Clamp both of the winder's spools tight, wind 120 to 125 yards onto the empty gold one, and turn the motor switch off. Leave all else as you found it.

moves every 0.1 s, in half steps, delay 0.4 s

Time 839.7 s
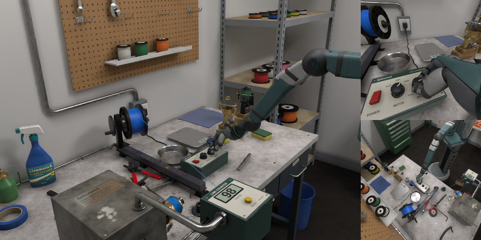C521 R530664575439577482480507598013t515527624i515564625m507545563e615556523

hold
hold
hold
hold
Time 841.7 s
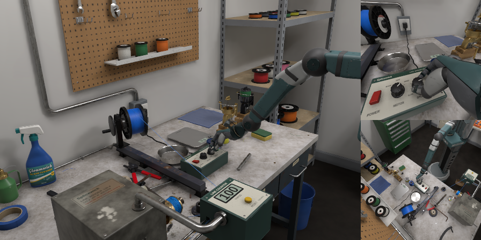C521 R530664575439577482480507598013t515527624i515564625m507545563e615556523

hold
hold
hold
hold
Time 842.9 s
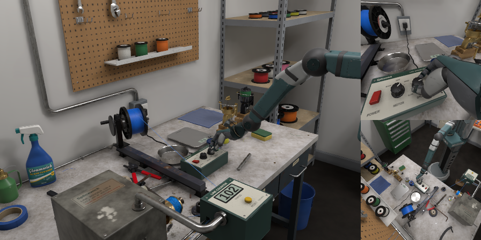C521 R530664575439577482480507598013t515527624i515564625m507545563e615556523

hold
hold
hold
hold
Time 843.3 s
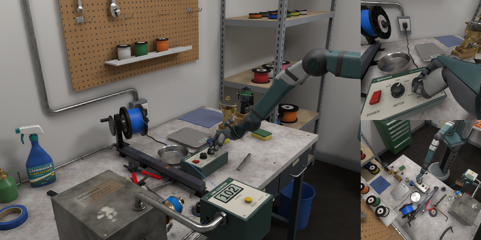C521 R530664575439577482480507598013t515527624i515564625m507545563e615556523

hold
hold
hold
R498500500499498496500
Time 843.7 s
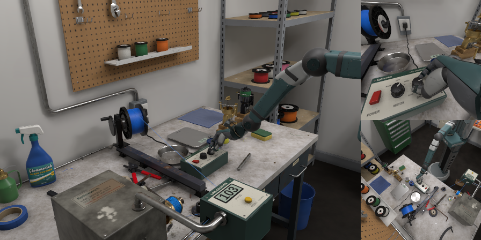C521 R530664575439577482480507598013t515527624i515564625m507545563e615556523

R496500501503492490500
R494498501506484481500
R492496501508476471500
R490496499509468464500t506538483i506470487
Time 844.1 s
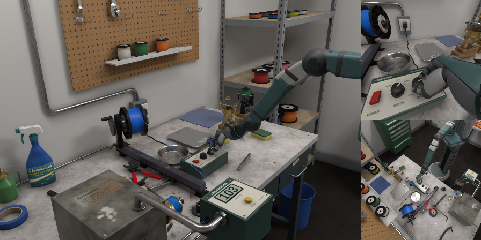C521 R530665575439577482480507598013t515527624i515564625m507545563e615556523

R490496499513462462500t505539482
R490496497515458464500t504540481i506470486
R490496497516456468500
R490496497516456470500i506469485
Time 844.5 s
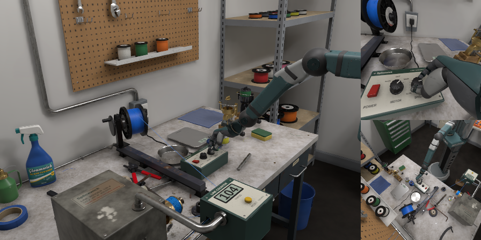C521 R529665575454587480469506595013t518526624i515563624m507545563e615556523

R491496495519454473500t502541480i506468485
R491498495521452475500
R491498493521452477500
R493498493521452479500t501542480i506467484
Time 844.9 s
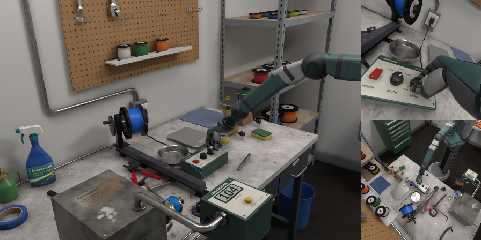C521 R529664575482597481444506583013t519526624i515563624m507545563e615559523

R493500493524450481500
R495500491526450484500
R497500490528452486500t500540481
R497500490529452488500
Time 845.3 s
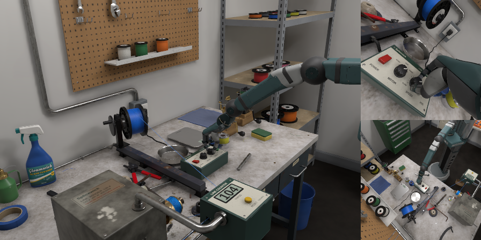C521 R529664575503600493421506561013t520527624i515564625m507545563e614563521

R497502490531452490500
R499502490533454492500t499538482i506467484
R501502492535456493500
R501504492536458495500
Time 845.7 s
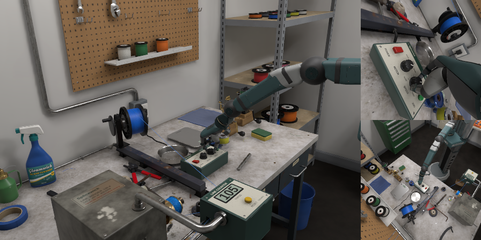C521 R528664575511598515406506533012t520527624i515564625m507545563e613563520

R501504494530468498500
R501504496522478499500t498539481i506466483
R500502498512486498500
Rt499539481i507465482
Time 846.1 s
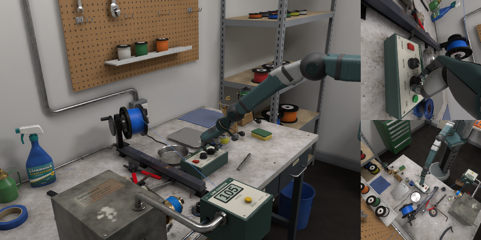C521 R528664574507591541400506504012t520527624i515564625m507545563e612559519

Rt499540481i506464482
R500502500502498500500
hold
Rt498539481i506465482
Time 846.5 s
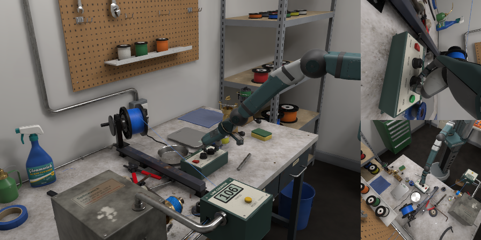C521 R528664574501585553401507492012t519527624i516564625m507545563e611556518

hold
hold
hold
hold
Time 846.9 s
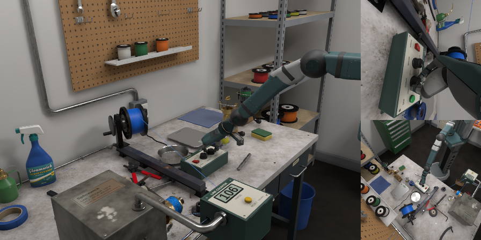C521 R528664574501585553401506491012t519527624i516564625m507545563e611556518

hold
hold
hold
hold
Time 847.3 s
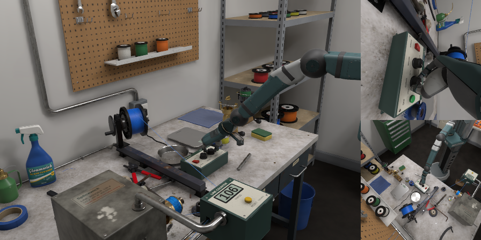C521 R528664574501585553401506492012t518527624i516564625m507545563e611556518

hold
Rt498521493i503481493
Rt501500500i500499500
Rt500498500i500502500
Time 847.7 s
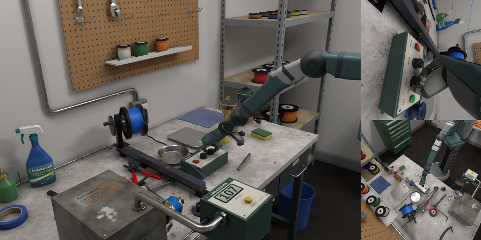C521 R528664574501585553401506492012t518527624i516564625m507545563e611556518

Rt500496500i500504500
Rt498495500i500506500m500499503
Rt497496500i500506500m500499506
Rt497498500i499503500
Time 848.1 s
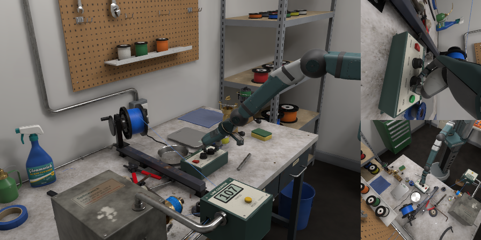C521 R528664574501585553401506491015t519525624i516565625m507545563e611556518

Rt498500500m499500506
R500498502494506499500m499500506
R499498504482518498500t499501500
R497496506468534500500
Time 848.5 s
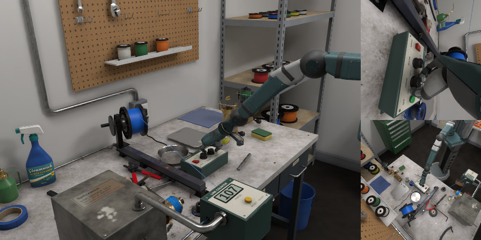C521 R528664574501585553401507491022t517521624i516572625m507544567e611556518

R497496508458548503500
R499498508454558506500
R501498508457562510500
R501498508460564515500
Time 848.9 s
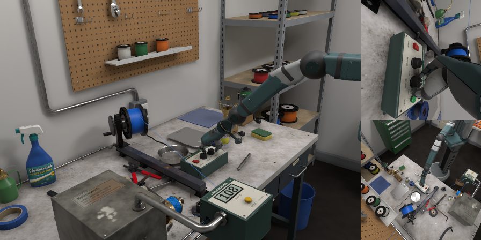C521 R528664574506589545400507499022t515521624i515572625m506543573e612557518

R503498508464566519500
R505500507467566523500
R507500507469566526500
R509502505472564532500
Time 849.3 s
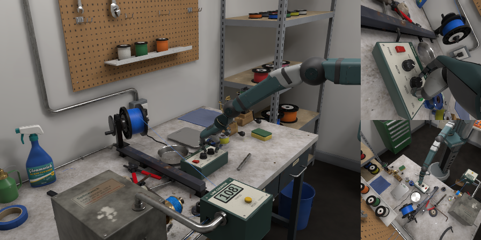C521 R528664575512599510408507538021t515521624i515572625m506543574e613563520

R510502503474562536500
R510502501475560542500
R510504501478556547500
R510506501482546545500
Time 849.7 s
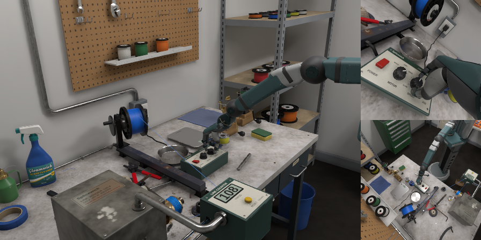C521 R529664575492598484434507575021t515521624i515572625m506543574e614562522

R508504501487534538500
R506502499493520525500
hold
R500500500498502502500
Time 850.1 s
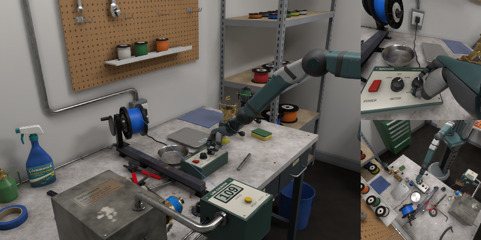C521 R529665575455587479469506595021t515522624i515572625m506543574e615557523

R500500500
R500500500500500500500
hold
hold
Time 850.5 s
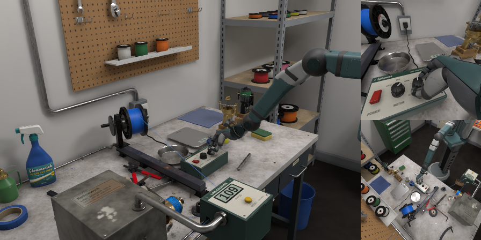C521 R529665575440578482480507598021t515522624i515572625m506543574e615556523

Rt500508500i500491500
Rt501507499i501493499
Rt500501500i500498500
Rt500502500i500497500
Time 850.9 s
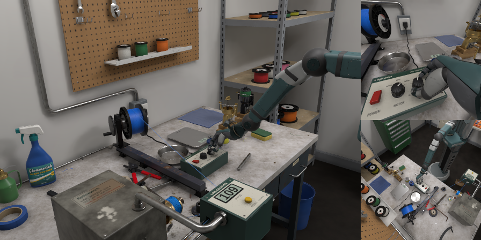C521 R529665575440578482480507598021t515522624i515572625m506543574e615556523

Rt502519495i503480494m500500498
Rt504535487i506466485m500500497
R500500500502498498500t505542481i507461479m500500497
R500498500505490489500m500500497
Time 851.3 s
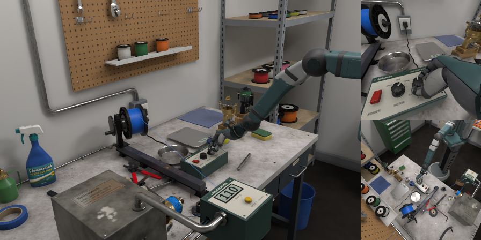C521 R529665575440578482480507598016t515524624i515568625m506544574e615556523

R498496502507482477500m500500497
R494496503508474469500t505540482i507463481m500500497
R494496501511466464500t504542480i507461479m500500497
R492496501513462464500m500500497
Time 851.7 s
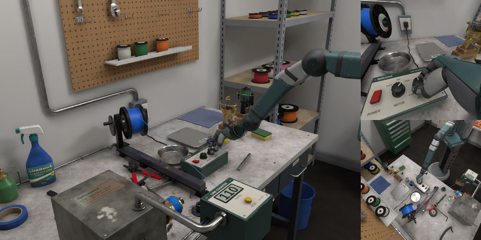C521 R529665575441579482479507597012t515527624i516564625m506544571e615556523

R492496499516458468500m500500497
R492496497516456472500t502542480i507463480m500500497
R494496497519456473500t501541481i507464481m500501498
R494498497519456475500
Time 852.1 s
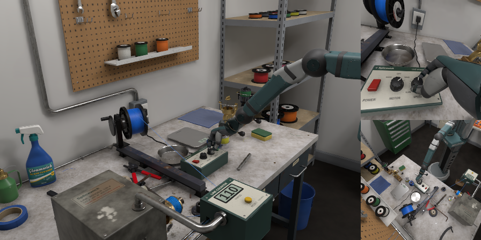C521 R529665575465591478461507592012t518526624i516563625m506544567e615557523

R494498497519454477500
R496498497521454479500t500539482i507465482m500501499
R497498494524452483500
R497498494524452485500
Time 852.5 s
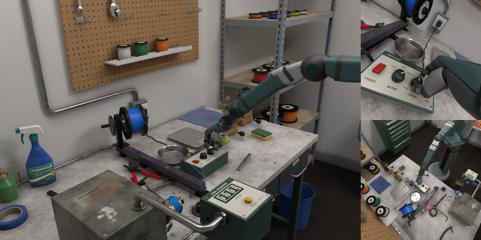C521 R529664575491598484435506576013t518526624i515563625m506544564e614561522

R497500496524454487500
R499500494527454488500
R499500494529454490500
R501502494531456492500
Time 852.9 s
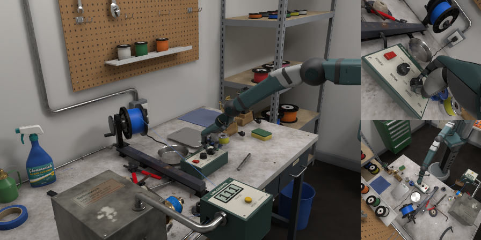C521 R528664575508600500414506551013t518527624i515564625m506545563e613564521

R501502494533456494500
R503502496534458496500t499538483
R503502496532464498500
R504502497526472501500
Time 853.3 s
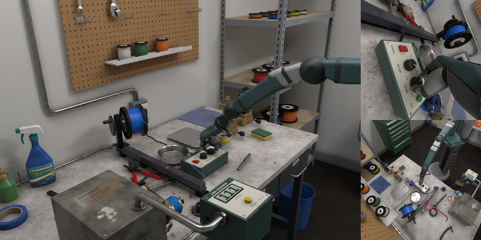C521 R528664574512596523403506522013t518527624i515563625m506546563e612562519

R502502498518482500500
R502502500510492501500
Rt498538483
R500500502
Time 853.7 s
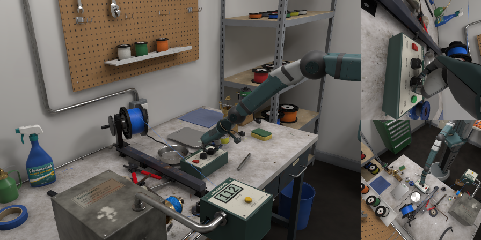C521 R528664574504588548400507496013t518527624i515564625m506546563e612557518

hold
hold
hold
hold
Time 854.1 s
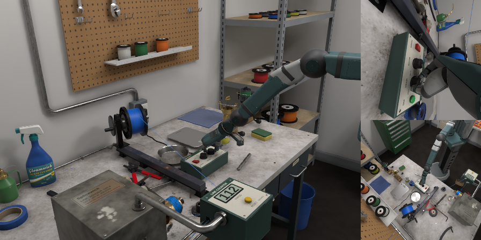C521 R528664574501585553401506491013t518527624i515564625m506546563e611556518

hold
Rt497537483
hold
hold
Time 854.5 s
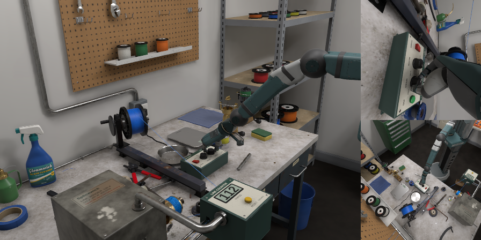C521 R528664574501585553401506491013t518527624i515564625m506546563e611556518

hold
hold
hold
hold
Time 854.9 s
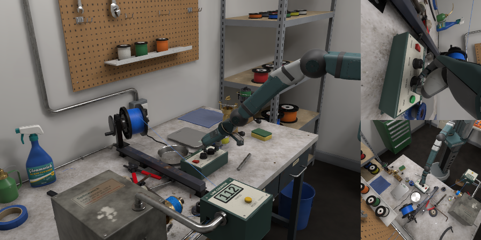C521 R528664574501585553401506491013t517527624i515564625m506546563e611556518

hold
hold
hold
hold
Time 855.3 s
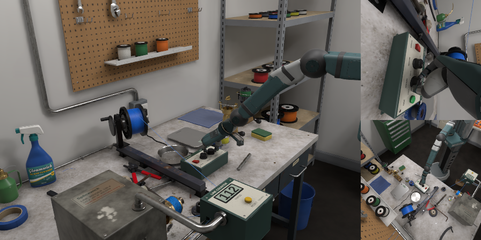C521 R528664574501585553401506491013t517527624i515564625m506546563e611556517

Rt497538483
hold
hold
hold
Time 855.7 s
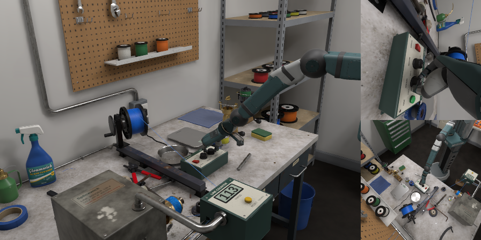C521 R528664574501585553401506491013t517527624i515564625m506546563e611556517

hold
hold
Rt496537483
hold
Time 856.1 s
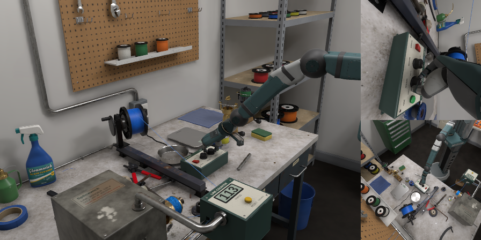C521 R528664574501585553401506491013t517527624i515564625m506546563e611556517

hold
hold
hold
hold
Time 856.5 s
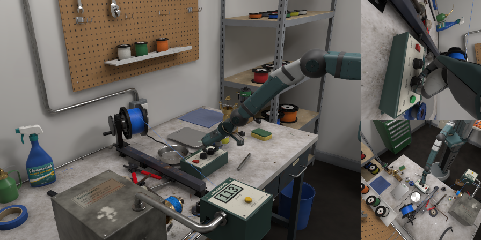C521 R528664574501585553401506491013t516527624i515564625m506546563e611556517

hold
hold
hold
hold
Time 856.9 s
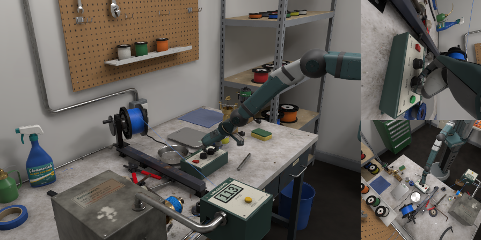C521 R528664573501585553401506491013t516527624i515564625m506546563e611556517

hold
hold
hold
hold
